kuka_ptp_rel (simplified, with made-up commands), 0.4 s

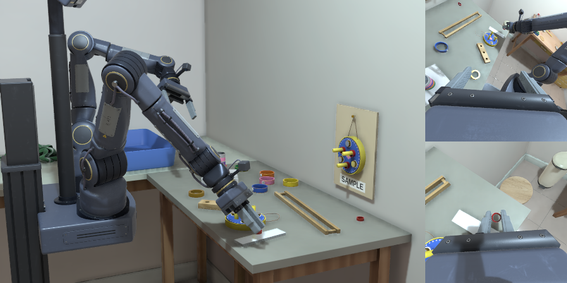R joints 68 16 33 120 58 -24 111, 403 -531 59, 48 -48 -73, -71 -71 0, 21. L joints -15 4 -3 107 36 65 119, 371 37 289, 2 -80 -60, -86 -33 40, 110. Torso joints 436. Base. Camera -172 -1765 579, 34 92 -21, 94 -35 -1

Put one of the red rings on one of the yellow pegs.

R: PTP_REL {A1 -9.82, A2 -3.23, A3 4.26, A4 7.72, A5 8.49, A6 -11.72, A7 3.63}
R: GRIP(18.4)
